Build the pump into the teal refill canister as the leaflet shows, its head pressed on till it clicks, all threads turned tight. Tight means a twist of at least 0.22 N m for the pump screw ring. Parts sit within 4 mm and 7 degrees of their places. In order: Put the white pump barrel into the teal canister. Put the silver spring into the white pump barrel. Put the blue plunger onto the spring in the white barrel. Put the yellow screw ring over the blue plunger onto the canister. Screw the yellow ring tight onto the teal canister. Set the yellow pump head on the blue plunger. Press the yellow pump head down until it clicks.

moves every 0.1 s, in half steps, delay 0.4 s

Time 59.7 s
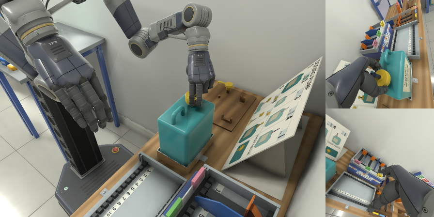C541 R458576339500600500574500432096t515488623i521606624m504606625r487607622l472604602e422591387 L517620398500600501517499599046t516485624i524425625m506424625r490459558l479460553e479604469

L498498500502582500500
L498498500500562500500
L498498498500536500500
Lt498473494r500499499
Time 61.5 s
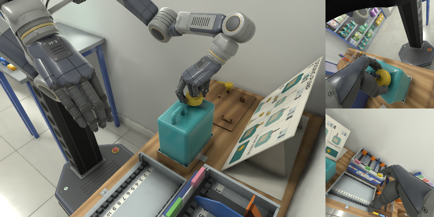C541 R458576340500600500574500432096t515488623i521606624m504606625r487607622l472604602e422591387 L517620398500600500596500528049t517487625i525423626m507422625r490457556l478458551e495586457

L497498503500402500500t499500500r500502507l500501504
L498498502500402498500
L498498500500402498500r500499503l500500502
L498498498500400500500r500500502
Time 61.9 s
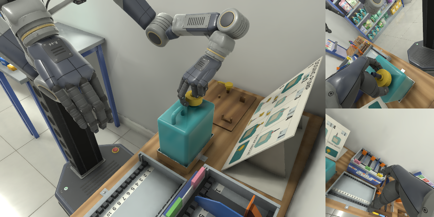C541 R458576339500600500574500432096t515488623i521606624m504606625r487607622l472604602e422591387 L517620398500600500574500568058t516491625i525418626m507418625r490458558l478459553e487597465

L498498498500400500500r500500502
L498498500500402500500l500500502
L498498500500402500500r500500501
L498498500500402500500l501500501
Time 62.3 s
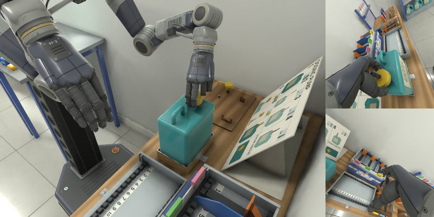C541 R458576340500600500574500432096t515488623i521606624m504606625r487607622l472604602e422591387 L517620398500600500516500599058t515490625i524416626m507417625r490459563l478460556e476606469

L498498500502402500500l501500501
L498498500502404500500
L498498500502416498500l500501501
L500498500500436498500
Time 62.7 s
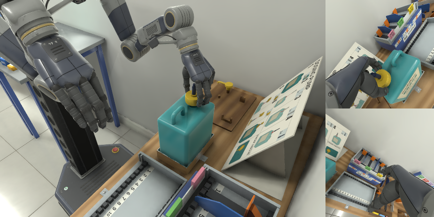C541 R458576339500600500574500432096t515488623i521606624m504606625r487607622l472604602e422591387 L517619398500600500436500577058t515490625i524416626m507417625r490459565l478460559e463612470

L498500500500464500500
L498500502
hold
L498498502
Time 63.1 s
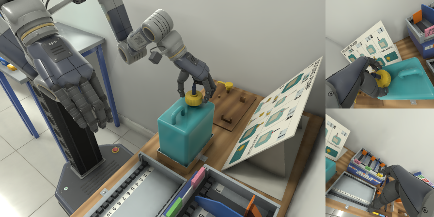C541 R458576339500600500574500432096t515488623i521606624m504606625r487607622l472604602e422591387 L517619398500600500403500526058t515490625i524416626m507417625r490459566l479461559e462611464

Lt500496500i500504500m500504500
Lt500495500i500505500m500505500
L498500500500502500500i500505500m500505500
L498500500500504500500t500501500i500505500m500505500
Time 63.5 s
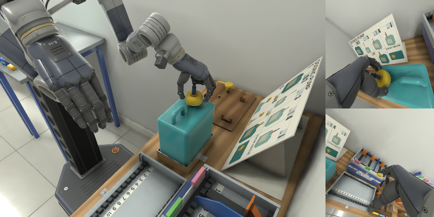C541 R458576339500600500574500432096t515488623i521606624m504606625r487607622l472604602e422591387 L517619399500600500401500510058t515490625i524416626m507417625r490459566l478461560e463610462

L498498502500506500500i500505500m500505500
L498498502500508500500i500505500m500500499
L498500500500514500500t500494499i500503499m500503499
L496500501500532500500t500483498i499506499m500507498r500500498l501499498e502504520
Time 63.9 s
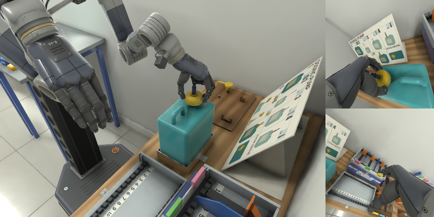C541 R458576339500600500574500432096t515488623i521606624m504606625r487607622l472604602e422591387 L517619398500600500401500512050t515488625i524422626m507422625r490459566l478461560e463610462

L496498501500554500500t501474496i499511498m499511497r500500497
L496498501500574500500t501474495i499513498m499512497r500500497l501500497
L496500501500588500500t501473494i499515497m499514496r500500497l501500497
L496500501500596500500t501474495m500515496r500500497
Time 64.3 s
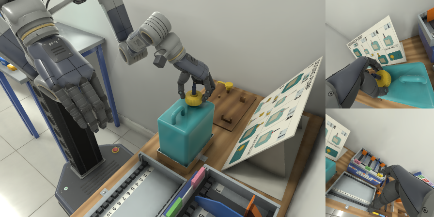C541 R458576339500600500574500432096t515488623i521606624m504606625r487607622l472604602e422591387 L517619398500600500402500518049t516489624i524425626m507423625r490459566l478461560e463611463

L496498501500598500500r500500497l500500498
L496498501500598500500r500500497l500500498
L496500501500598502500
L497500503500598502500m500514496r500499497l500499498
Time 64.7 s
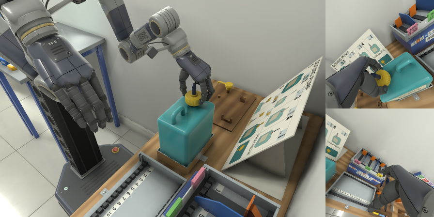C541 R458576339500600500574500432096t515488623i521606624m504606625r487607622l472604602e422591387 L517620398500600501425499566046t516485624i524424625m506424625r490459562l479461556e463612469

L497498503500598500500
L497500503500596500500
L497500503500596502500r499499499l500499499
L497498503500598502500
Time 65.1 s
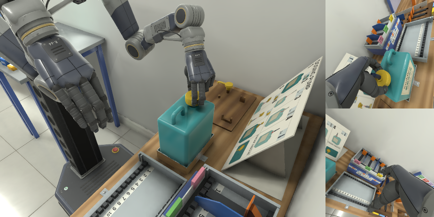C541 R458576339500600500574500432096t515488623i521606624m504606625r487607622l472604602e422591387 L517620398500600501489499599046t516486624i524425625m506425625r490460559l479460554e471609470

L497498503500596500500
L497498503500580500500
L497498503500562500500
L497498503500534500500
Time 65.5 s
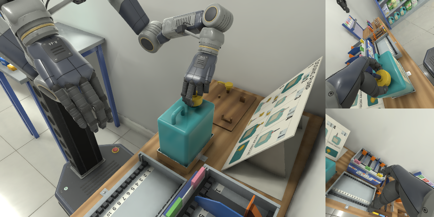C541 R458576339500600500574500432096t515488623i521606624m504606625r487607622l472604602e422591387 L516620398500600500567500575046t516486624i524425625m507424625r490458557l478459552e489595464

L498498502500510500500
hold
hold
Lt501480496i499511498m500511497r500499499e505494505
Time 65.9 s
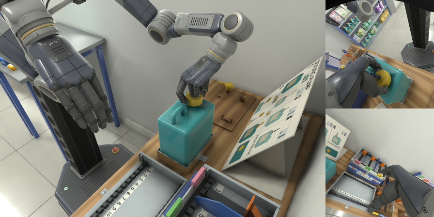C541 R458576339500600500574500432096t515488623i521606624m504606625r487607622l472604602e422591387 L516620399500600500596500529046t516486624i524425625m507424625r490458556l478459552e495586457

Lt500493499i499504499m500504499r500499500
L498498502500498500500t500501500i500499500m500499500r500501500e508492506
L498498502500492500500t500502500i500498500m500498500r500501500e506496509
L498498502500472498500t500503500i500497500m500497500e496514517
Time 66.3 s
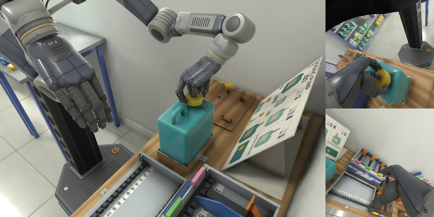C541 R458576339500600500574500432096t515488623i521606624m504606625r487607622l472604602e422591387 L516620399500600500596500527046t516486624i524425625m507424625r490458556l478459552e495586457

L498498500500450498500t500504500i500496500m500497500
L498498498500426500500t500503500i500494500m500495500r500501502l500501501
L498500498500408500500t500501500r500501506l501502505
L498500498500402500500t500499500r500501505
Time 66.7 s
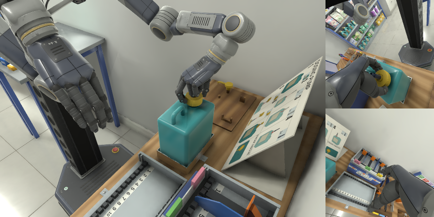C541 R458576339500600500574500432096t515488623i521606624m504606625r487607622l472604602e422591387 L516620399500600501595500533051t515488624i524423625m507422625r490458556l478459551e495587461

L498498498500402500500
L498498498500402498500r500500502l500500502
L498498498500402498500r500500502
L498496500500400500500r500500502l500500502
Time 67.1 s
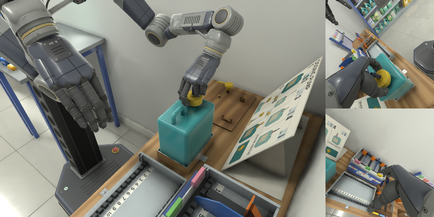C541 R458576339500600500574500432096t515488623i521606624m504606625r487607622l472604602e422591387 L517620398500600501567499574059t515491624i524417625m507417625r490460559l478460553e489596467

L498498500500400500500i499500500r500500502
L498500500500402498500r500500502l500500502
L498498500500402498500r500500502l501500501
L500498500500400500500
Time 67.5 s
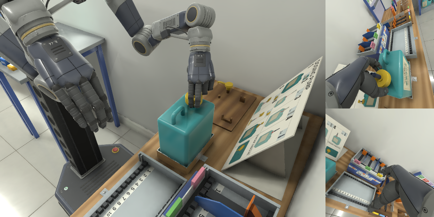C541 R458576339500600500574500432096t515488623i521606624m504606625r487607622l472604602e422591387 L517620398500600501488499599059t515490624i524416625m507416625r490460563l478461557e471609473

L500500500500404500500
L498498500502418500500
L498498500502436500500
L498498500500464500500
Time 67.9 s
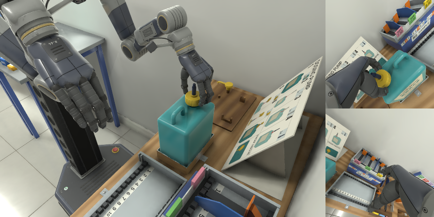C541 R458576339500600500574500432096t515488623i521606624m504606625r487607622l472604602e422591387 L517619398500600500429500571059t515490624i523416625m507416625r490460565l478461559e464612471

L498500502
hold
hold
hold
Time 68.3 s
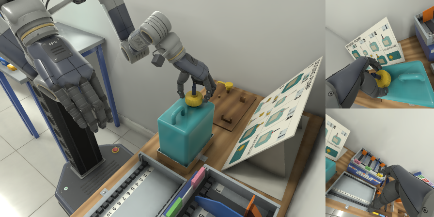C541 R458576339500600500574500432096t515488623i521606624m504606625r487607622l472604602e422591387 L517619398500600500401500513059t515490624i523416625m507416625r490460566l479461559e465610463

hold
Lt500495500i500505500m499505500
L498498500500502500500
L498498500500504500500t500495500i500505500m500505500
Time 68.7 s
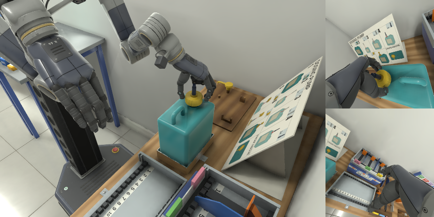C541 R458576339500600500574500432096t515488623i521606624m504606625r487607622l472604602e422591387 L517620399500600500401500511059t515490624i523416625m507416625r490460566l479461559e465610463

L498498500500504500500t500501500i500505500m500505500
L498498502500508498500i500505500m500505500
L498498502500516498500i500501500m500499500
L498500500500532500500t500489499i500503499m500503499r500500499l500500499
L496500501500552502500t500478497i500507499m500508498r500500497l500500497
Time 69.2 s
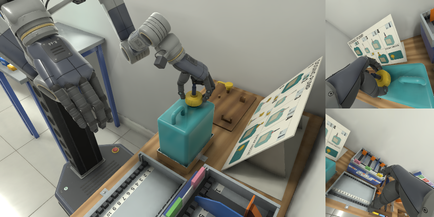C541 R458576339500600500574500432096t515488623i521606624m504606625r487607622l472604602e422591387 L517619398500600500401500513050t515487624i523422625m506422625r490460566l479461559e465610463

L496498501500574500500t501472495i499512498m500512497
L498500500500588500500r500500497l501500497
L498500500500594500500t501473494i499514497m500514496r500500497
L498498500500598500500l501499498
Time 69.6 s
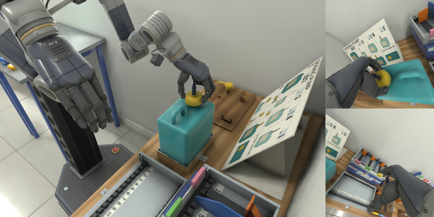C541 R458576339500600500574500432096t515488623i521606624m504606625r487607622l472604602e422591387 L517620398500600501407499537048t516486624i524423625m506423625r490460565l479461558e464611467

L498500500500598500500i499514498r500500497l500500498
L498500500500598500500
L498498500500598500500i498513498r500499497l500500498
L498500500500598502500
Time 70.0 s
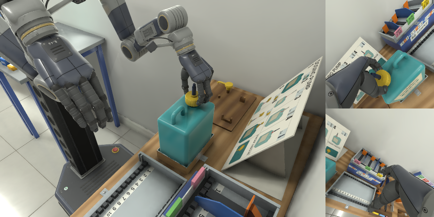C541 R458576340500600500574500432096t515488623i521606624m504606625r487607622l472604602e422591387 L517620398500600501454499589046t516486624i524424625m506424625r490460561l479460555e467611472

L498500500500598502500
L496500501500598500500r500499499l500499499
L496500501502598500500
L498498500502594500500
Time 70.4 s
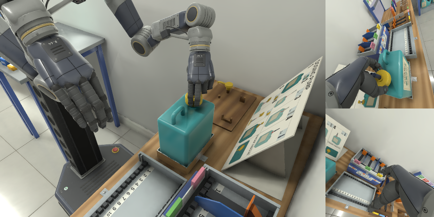C541 R458576340500600500574500432096t515488623i521606624m504606625r487607622l472604602e422591387 L517620398500600500517500599046t516486624i524424625m506424625r490460558l479460553e476606471

L498498500500580500500t499473494r499499499l500499499
L496498501500562500500
L496498501502536500500
hold
